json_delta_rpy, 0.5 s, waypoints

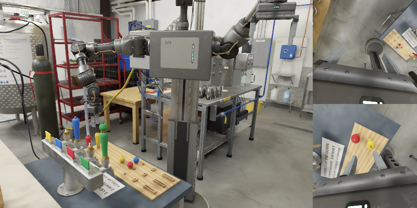R 275 -473 185, 0 0 -100, -98 -19 0, 48. L 492 396 672, 0 0 -100, 0 -100 0, 110. Base. Camera 1350 267 655, -92 -30 -26, -31 95 1

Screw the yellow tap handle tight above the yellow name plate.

{"right": {"position": {"x": -23.6, "y": -8.0, "z": -47.7}, "rotation": {"roll": -0.1, "pitch": 0.1, "yaw": 18.5}}, "left": {"position": {"x": 0.8, "y": 1.2, "z": -0.9}}, "base": {"forward": 0.1, "left": 0.0, "turn_left": 0.0}}
